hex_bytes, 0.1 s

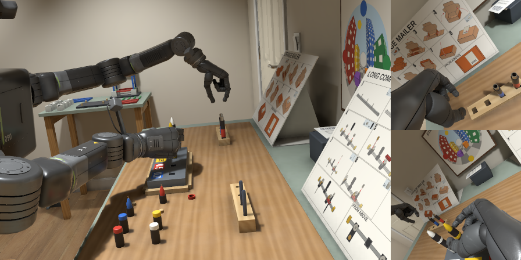R -92 257 1025, 13 17 98, 99 0 -13, 12, tips 15 28 124, 16 65 126, 6 44 74, -10 40 66, -22 39 59. L 58 232 1351, 0 100 0, -100 0 0, 13, tips 15 -27 125, 15 -67 125, 6 -43 74, -10 -40 66, -21 -39 60. Base. Camera 371, -2 24 97, 100 10 0

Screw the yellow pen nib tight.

800800800800800800F20800800800800800800800800800800800800800800800800800800800800800DDE800800800800800800800800800800800800800800800800800800
